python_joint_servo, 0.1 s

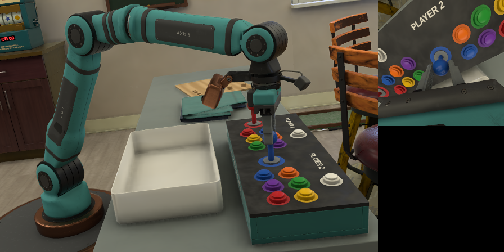R joints 43 27 72 0 81 165, 690 -586 880, -1 0 -100, -47 -88 0, 35. Base. Camera 393 -1473 1238, 11 94 -32, 98 -16 -12
arm.servo_j([0.749, 0.466, 1.264, -0.005, 1.410, 2.887])
arm.gripper.move(0.035)
base.move(0.000, 0.000, 0.000)

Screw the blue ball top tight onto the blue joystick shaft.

arm.servo_j([0.749, 0.468, 1.262, -0.004, 1.413, 2.930])
arm.gripper.move(0.029)
